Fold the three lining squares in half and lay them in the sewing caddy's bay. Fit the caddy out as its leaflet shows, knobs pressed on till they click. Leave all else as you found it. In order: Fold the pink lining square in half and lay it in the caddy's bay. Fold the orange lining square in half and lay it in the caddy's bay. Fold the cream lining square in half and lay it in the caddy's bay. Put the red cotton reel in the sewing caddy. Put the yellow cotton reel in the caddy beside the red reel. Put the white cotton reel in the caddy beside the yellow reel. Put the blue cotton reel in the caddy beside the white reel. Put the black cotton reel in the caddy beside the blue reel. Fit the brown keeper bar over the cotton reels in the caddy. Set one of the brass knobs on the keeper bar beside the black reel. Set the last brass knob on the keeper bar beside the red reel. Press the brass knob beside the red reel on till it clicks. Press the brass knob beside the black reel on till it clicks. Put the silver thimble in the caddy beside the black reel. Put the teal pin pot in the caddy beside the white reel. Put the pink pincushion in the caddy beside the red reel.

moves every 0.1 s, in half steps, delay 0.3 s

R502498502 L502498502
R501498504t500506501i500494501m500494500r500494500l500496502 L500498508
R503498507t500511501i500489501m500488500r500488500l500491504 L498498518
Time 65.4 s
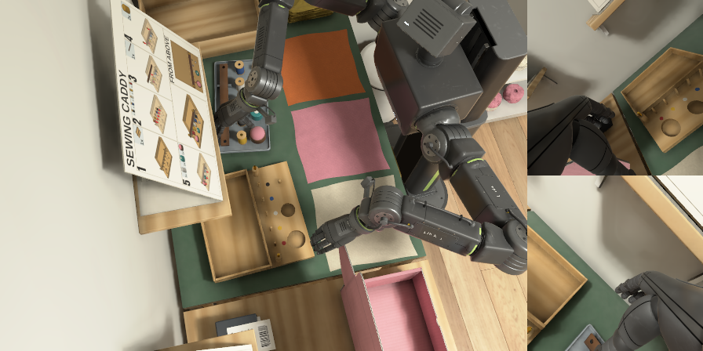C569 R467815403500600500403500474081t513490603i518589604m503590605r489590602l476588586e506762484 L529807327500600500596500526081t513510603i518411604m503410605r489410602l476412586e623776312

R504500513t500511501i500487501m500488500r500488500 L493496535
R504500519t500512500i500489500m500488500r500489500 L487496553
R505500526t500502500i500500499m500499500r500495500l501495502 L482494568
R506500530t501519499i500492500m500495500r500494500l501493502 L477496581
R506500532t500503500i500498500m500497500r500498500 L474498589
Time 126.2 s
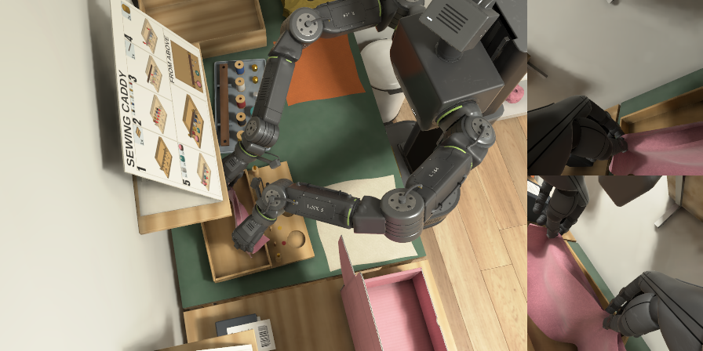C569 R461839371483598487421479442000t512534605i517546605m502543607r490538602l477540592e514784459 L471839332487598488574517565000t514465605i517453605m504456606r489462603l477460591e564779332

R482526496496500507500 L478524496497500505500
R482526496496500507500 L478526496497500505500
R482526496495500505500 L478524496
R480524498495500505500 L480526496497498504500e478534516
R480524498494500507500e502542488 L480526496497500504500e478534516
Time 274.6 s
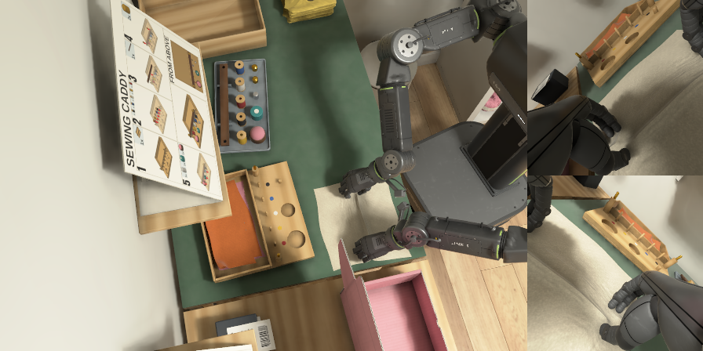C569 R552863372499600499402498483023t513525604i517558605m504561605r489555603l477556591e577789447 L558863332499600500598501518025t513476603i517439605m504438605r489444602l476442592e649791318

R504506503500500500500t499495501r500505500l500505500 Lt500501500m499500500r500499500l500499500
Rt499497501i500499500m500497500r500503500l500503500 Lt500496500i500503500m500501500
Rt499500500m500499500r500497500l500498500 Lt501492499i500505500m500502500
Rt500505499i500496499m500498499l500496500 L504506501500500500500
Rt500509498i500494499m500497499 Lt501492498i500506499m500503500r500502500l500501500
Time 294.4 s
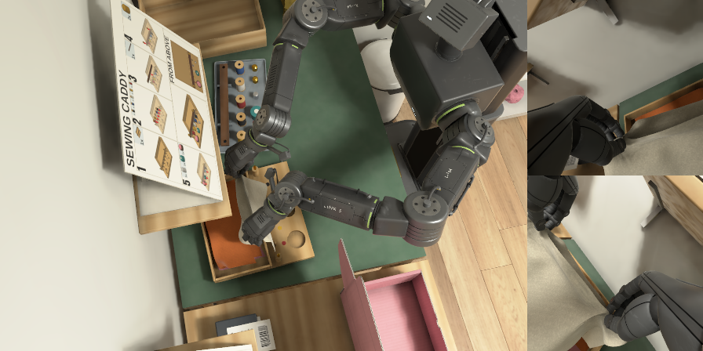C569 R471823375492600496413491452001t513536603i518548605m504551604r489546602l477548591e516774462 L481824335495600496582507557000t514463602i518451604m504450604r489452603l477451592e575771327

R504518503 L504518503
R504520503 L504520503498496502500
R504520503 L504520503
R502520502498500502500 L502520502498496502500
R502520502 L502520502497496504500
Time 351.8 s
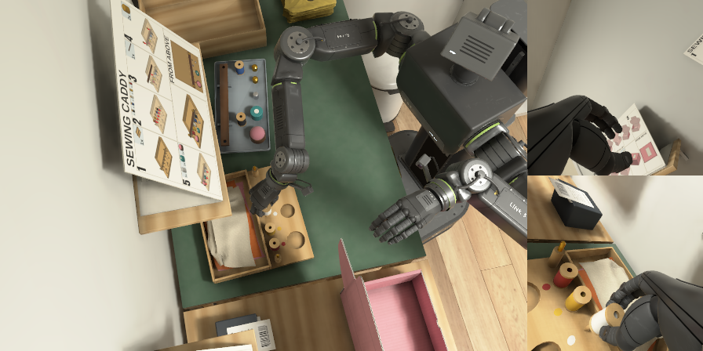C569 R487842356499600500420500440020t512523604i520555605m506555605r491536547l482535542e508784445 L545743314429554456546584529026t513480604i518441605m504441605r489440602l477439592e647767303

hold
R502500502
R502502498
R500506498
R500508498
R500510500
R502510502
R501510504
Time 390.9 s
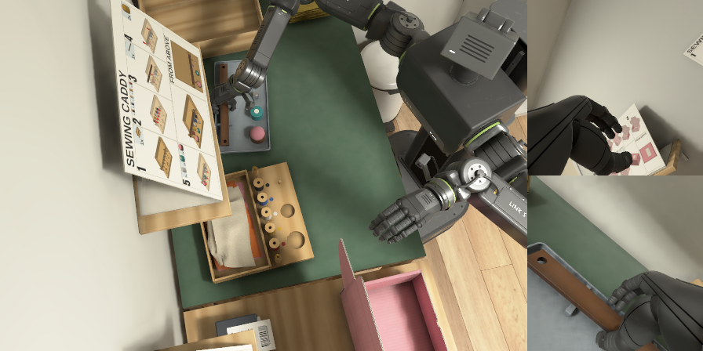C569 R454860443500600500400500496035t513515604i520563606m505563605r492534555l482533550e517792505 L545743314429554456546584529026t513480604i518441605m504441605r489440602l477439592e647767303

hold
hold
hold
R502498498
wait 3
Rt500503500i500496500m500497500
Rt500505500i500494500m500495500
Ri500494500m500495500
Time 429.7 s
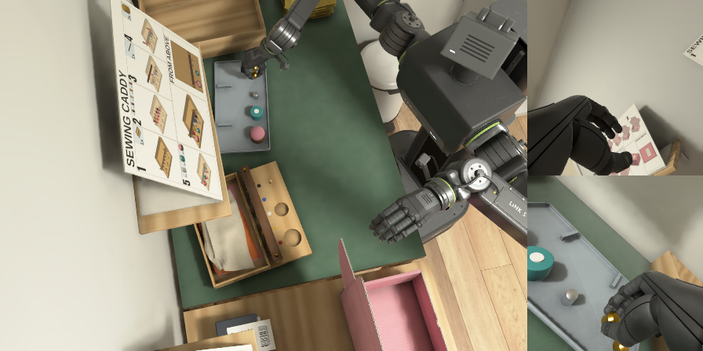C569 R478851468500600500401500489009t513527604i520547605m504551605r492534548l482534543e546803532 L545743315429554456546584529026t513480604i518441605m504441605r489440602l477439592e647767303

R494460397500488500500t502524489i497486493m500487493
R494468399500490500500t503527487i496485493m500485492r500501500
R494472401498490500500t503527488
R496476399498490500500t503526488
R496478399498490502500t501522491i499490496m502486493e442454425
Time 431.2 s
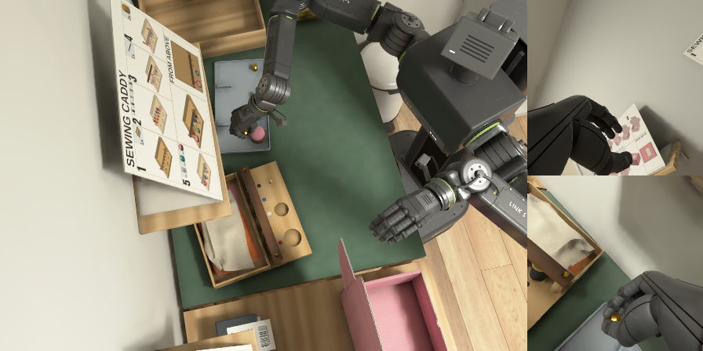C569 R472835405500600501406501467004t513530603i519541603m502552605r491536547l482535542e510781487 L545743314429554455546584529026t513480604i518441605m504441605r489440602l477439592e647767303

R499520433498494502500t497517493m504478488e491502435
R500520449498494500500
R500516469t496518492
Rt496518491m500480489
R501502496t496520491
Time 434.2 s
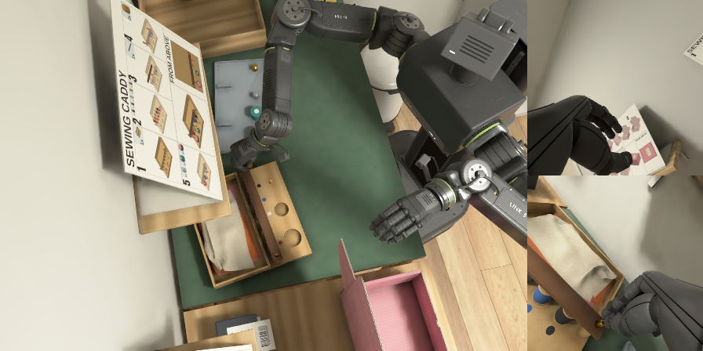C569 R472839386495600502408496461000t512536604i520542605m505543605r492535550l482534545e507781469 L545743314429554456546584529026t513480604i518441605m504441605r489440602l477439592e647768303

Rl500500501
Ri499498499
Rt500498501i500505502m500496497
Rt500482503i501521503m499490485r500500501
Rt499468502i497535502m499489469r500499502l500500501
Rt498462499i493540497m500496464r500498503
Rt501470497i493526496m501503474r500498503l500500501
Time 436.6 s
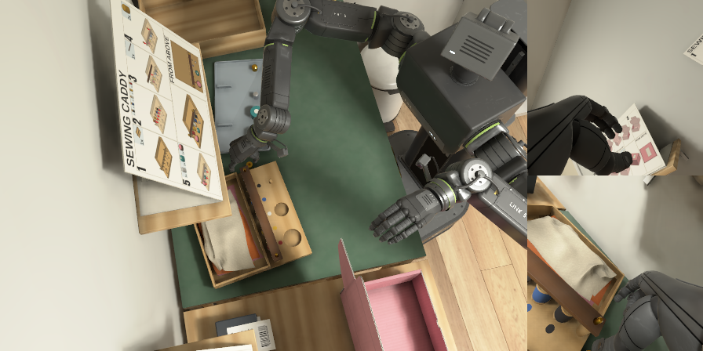C569 R471840389499600495408497462031t513510604i513571605m505537562r492533555l482533550e507783475 L545743314429554456546584529026t513480604i518441605m504441605r489440602l477439592e647768303

R498514532472502486500t500503500i500498500
R498516530470502486500t500505499i500492499
R498516528470502488500t500501500i500499500
R501518527470502488500
R501522527472502488500
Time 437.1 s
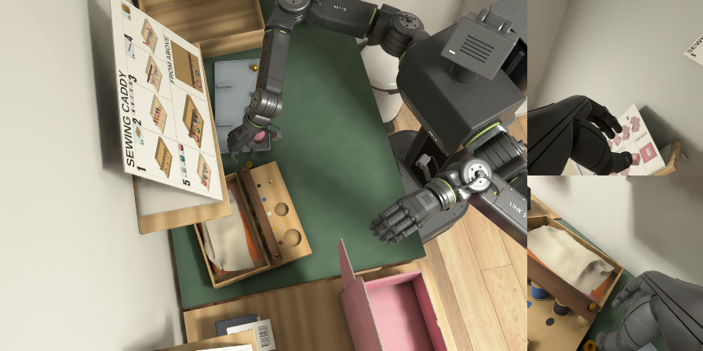C569 R471842395509597477407499463021t513515604i513563605m505536562r492533555l482533550e509789488 L545743314429554456546584529026t513480604i518441605m504441605r489440602l477439592e647768303

R501526525472502488500
R500528522470502488500
R500528522469500490500
R500532520469500490500
R502532519471500490500
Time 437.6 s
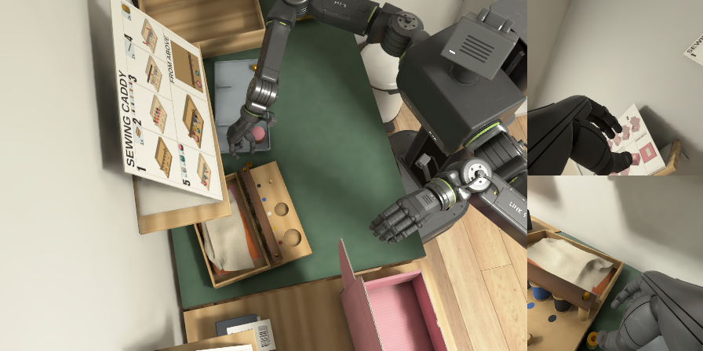C569 R471847399516589457406500465020t512516604i513562605m505537562r492533555l482533550e512795498 L545743314429554456546584529026t513480604i518441605m504441605r489440602l477439592e647768303

R503532515474502489500
R504530511477502491500
R502524509481502492500
R503518507487500495500
hold
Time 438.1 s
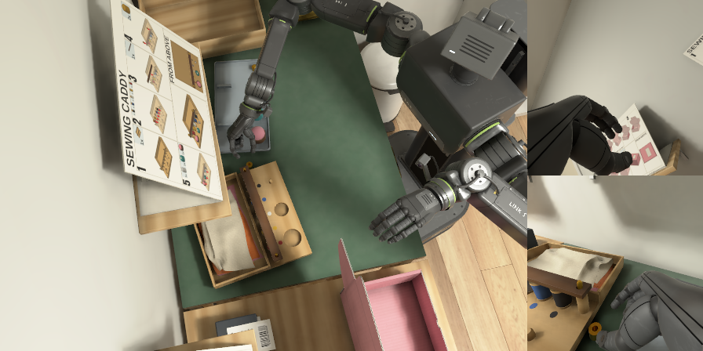C569 R471853402523576439406500465020t512516604i513562605m505537562r492533555l482533550e515800503 L545743314429554456546584529026t513480604i518441605m504441605r489440602l477439592e647768303

R502504502496500499500
hold
hold
hold
R502500498t500503500i500497500
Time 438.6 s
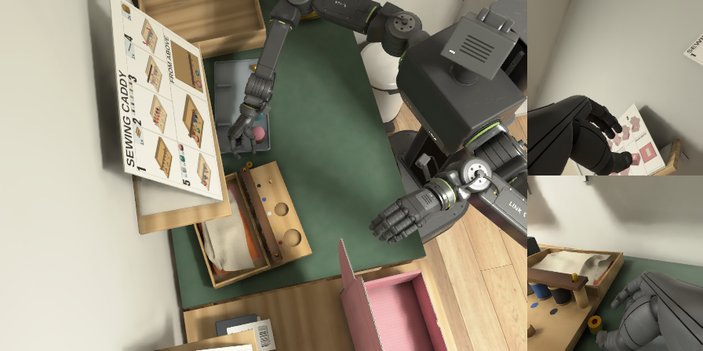C569 R471856403524571434406500465020t512516604i513562605m505537562r492533555l482533550e516802504 L545743314429554456546584529026t513480604i518441605m504441605r489440602l477439592e647767303

R503502496t501511498i501489498m500500498r500500499l501500499
R503504495t500504499i500496499m501500500r500501500l501500500
R506506493t500499500i499502500
R506508491m500500501r500500501
R506508489
R506508491
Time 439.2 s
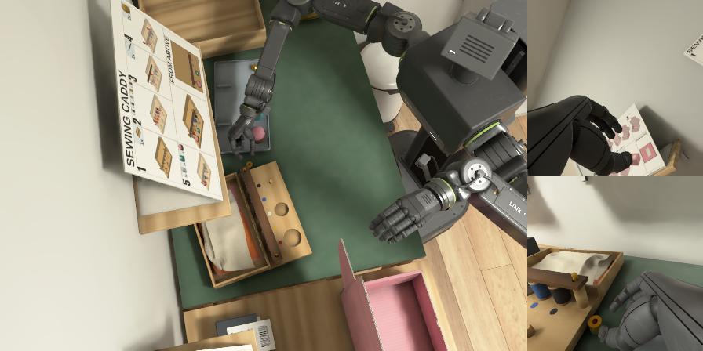C569 R471856403524571433406500466011t513523603i514555604m505536561r492534555l482533550e515803503 L545743314429554456546584529026t513480604i518441605m504441605r489440602l477439592e647767303

R506508491
R506510491
R504510491
R504510491
R506510491
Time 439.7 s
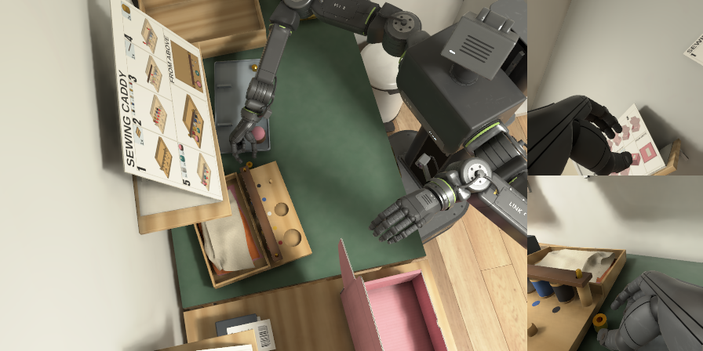C569 R472858401524571434406500466017t513518604i513560605m505536562r492534556l483533550e515804502 L545743314429554456546584529026t513480604i518441605m504441605r489440602l477439592e647767303

R506508491
R506508491
R506508491
R506508491
R506508493
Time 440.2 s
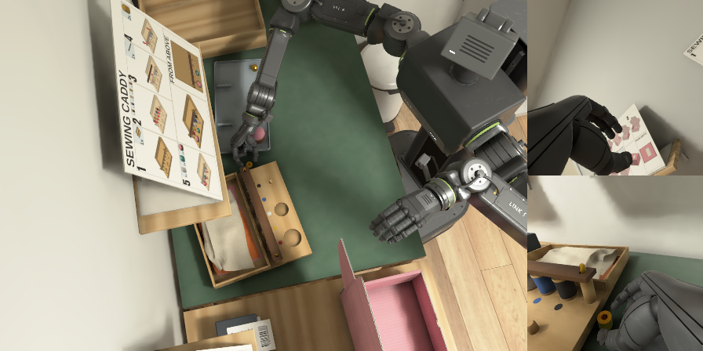C569 R473861398524571434406500466017t513518604i513560605m505536562r492534556l483533550e514806500 L545743314429554456546584529026t513480604i518441605m504441605r489440602l477439592e647767303

Rl499500500
R502500502
hold
hold
hold
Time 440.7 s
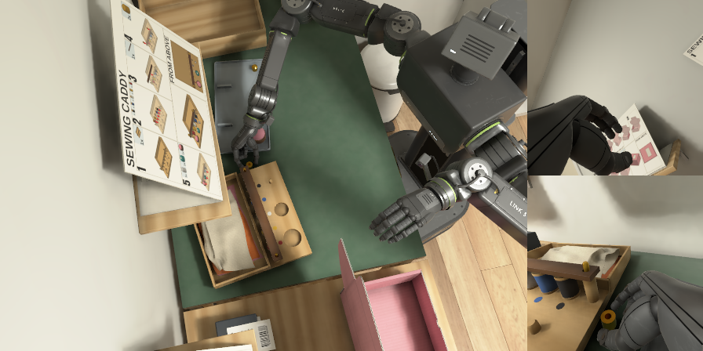C569 R473861397524571434406499466017t513518604i513560605m505536562r492534556l482533550e514807499 L545743314429554456546584529026t513480604i518441605m504441605r489440602l477439592e647767303

Rl500500501
hold
R502500500500500500500
R502500500502500500500
R502500498506500501500
R503500496511500504500
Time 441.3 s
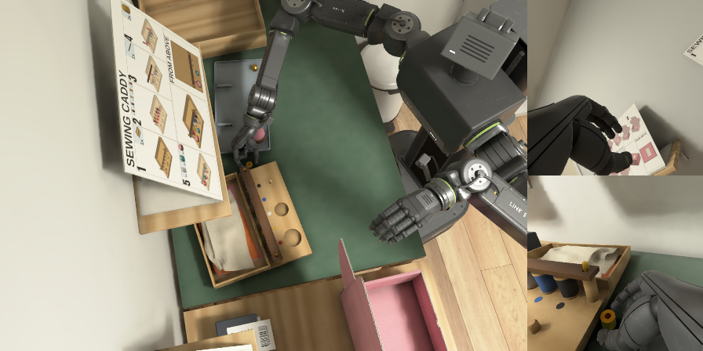C569 R473861398524571434406500466017t513518604i513560605m505536562r492534556l482533550e514807500 L545743314429554456546584529026t513480604i518441605m504441605r489440602l477439592e647767303

R503500496513500505500
R503500496511500504500
R502500498507500504500
hold
hold
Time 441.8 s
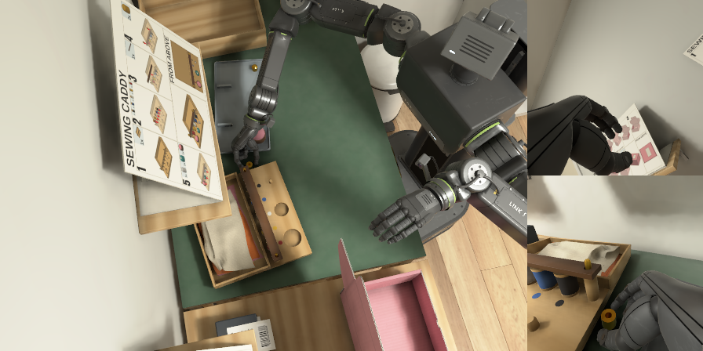C569 R473862397522576439406500466017t513518604i513560605m505536562r492534556l482533551e513807498 L545743314429554456546584529026t513480604i518441605m504441605r489440602l477439592e647767303

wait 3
Rt500504500i500496500
hold
Rt500504500i500495500
Rt500503500i500495500
Rt500503500i500495500
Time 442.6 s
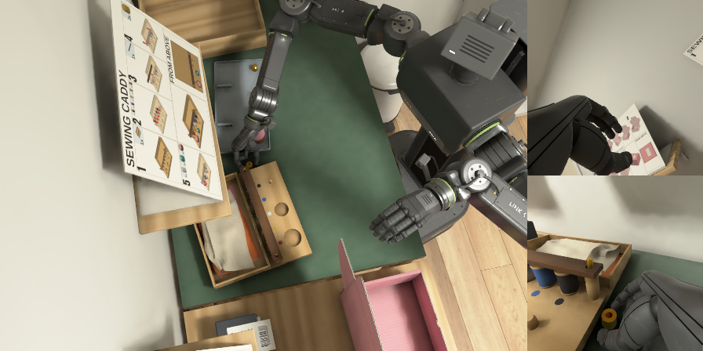C569 R473862397522577440406500466015t513520604i513559605m505536562r492534556l482533551e513807498 L545743314429554456546584529026t513480604i518441605m504441605r489440602l477439592e647767303

Rt500503500i500495500
Rt500503500i501495500
Rt499500500i500498500
Rt500505499i501495498m500500499r500500499l500500499
Rt501509498i501492497m500500497r500500497l501500498
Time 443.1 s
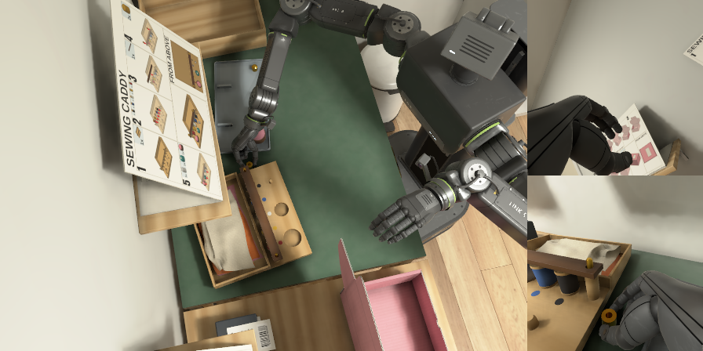C569 R473862397522577440406500466008t513524604i513553606m505536562r492534556l482533551e513807498 L545743314429554456546584529026t513480604i518441605m504441605r489440602l477439592e647767303

hold
Rt501510498i501492498m500500497l501500498
Rm500500497r500500498l501500498
Rr500500498
Rm500500497r500500498l500500498
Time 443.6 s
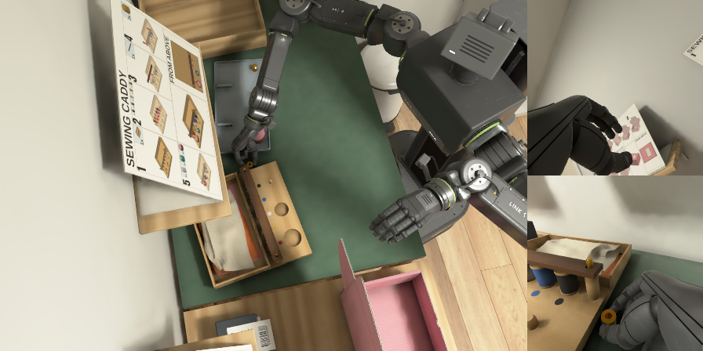C569 R473862397522577440406500466006t513525604i513551605m505537560r492534553l483533549e513807498 L545743314429554456546584529026t513480604i518441605m504441605r489440602l477439592e647767303

hold
Rm500500498r500500498l500500498
Rm500500498r500500498
R500496500
R500488502502498500500m500501498r500501498l500501498
R498478502
R493468505505500503500
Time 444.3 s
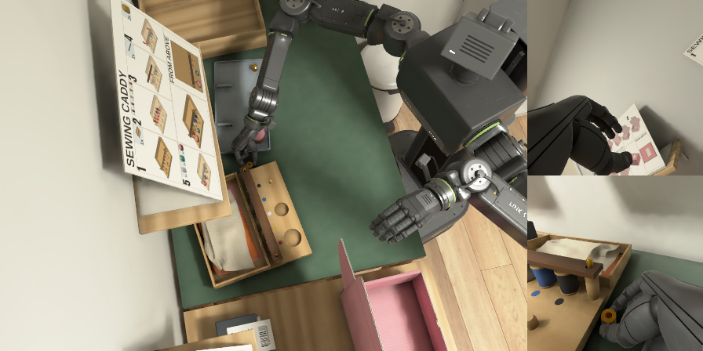C569 R473862397522577440406500466006t513525605i513551605m505537555r492533550l483533545e513806498 L545743314429554456546584529026t513480604i518441605m504441605r489440602l477439592e647767303

R486462507509500504500
R477464512517502506500r499501499l500501499
R466468516523502509500
R456474518527504509500
R449478520529504510500
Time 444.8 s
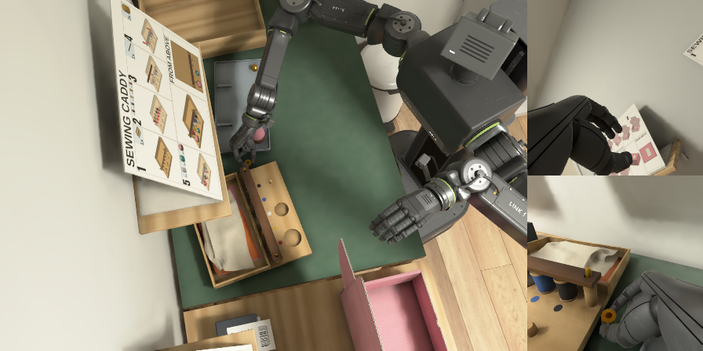C569 R471857398521580443406500465007t513525605i513551605m505538553r492534548l482534543e513803498 L545743314429554456546584529026t513480604i518441605m504441605r489440602l477439592e647767303

R447484522529506510500
R446486524529506510500
R449490522529504510500
R453494521531504510500
R460496518531504510500
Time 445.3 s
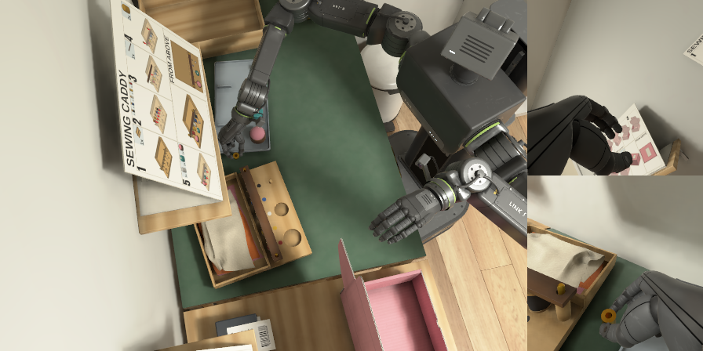C569 R461853402514590459405501468007t513525605i513551605m505538553r491535547l482535543e511798494 L545743314429554456546584529026t513480604i518441605m504441605r489440602l477439592e647767303

R464496517531504510500
R466496518529504510500
R468498518529504508500
R470500516531504508500
R470500516531506508500e490484457
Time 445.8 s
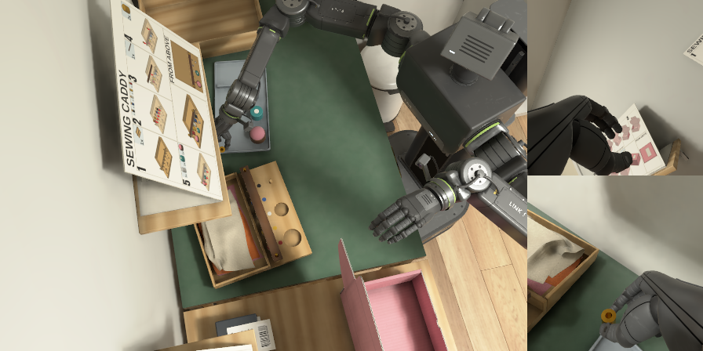C569 R452852407507598479404501471007t513525605i513551605m505538553r491535547l482535543e508795487 L545743314429554456546584529026t513480604i518441605m504441605r489440602l477439592e647767303

R470500516531506508500e491486455
R470500516529504508500e492488458
R473502515529504508500e493492456
R474502515529504510500
R477504514531504510500
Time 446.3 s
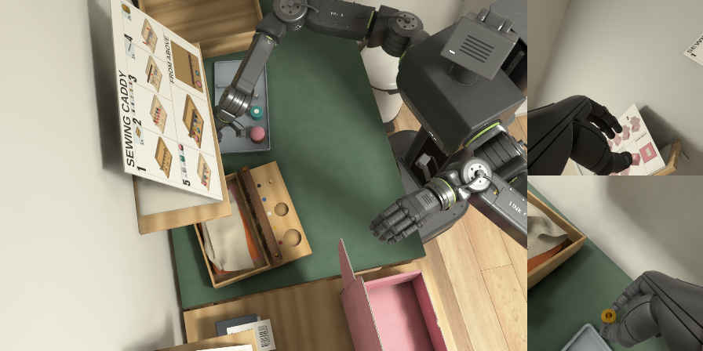C569 R445853411502600501403502475007t513525605i513551605m505538553r491535547l482535543e506792479 L545743314429554456546584529026t513480604i518441605m504441605r489440602l477439592e647768303

R477504512531504508500
R477504512531504508500
R480506510529504508500
R482506509529504508500
R484506509529504508500
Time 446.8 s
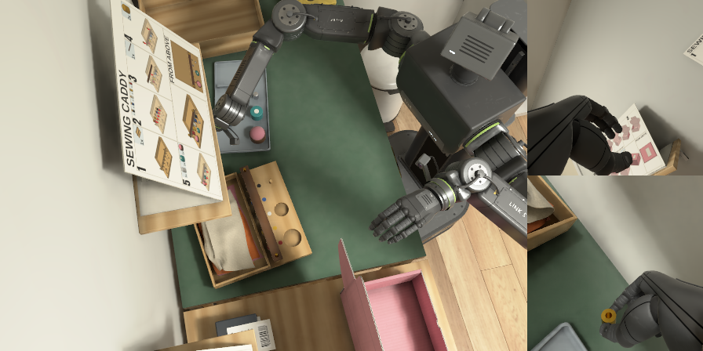C569 R439854415496598522403501478007t513525605i513551605m505538553r491535547l482535543e505791471 L545743314429554456546584529026t513480604i518441605m504441605r489440602l477439592e647768303

R486508507531504508500
R487512505531502508500
R489518506531502508500
R489520506529502506500
R491522504527502506500
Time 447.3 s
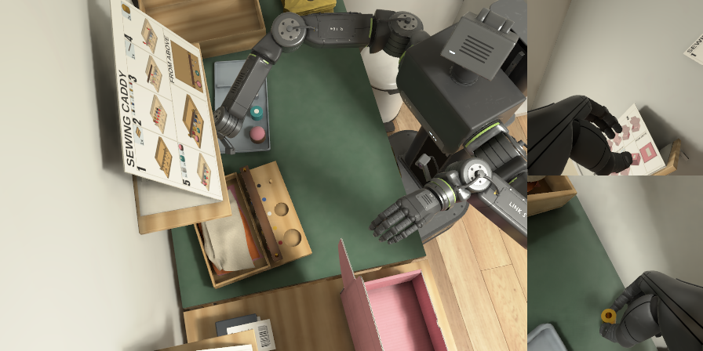C569 R435855417493590542402501481007t513525605i513551605m505538553r491535547l482535543e505793461 L545743314429554456546584529026t513480604i518441605m504441605r489440602l477439592e647768303

R493520503524502505500
R496518501519500506500
R498512502513500505500
hold
R502502502504500501500
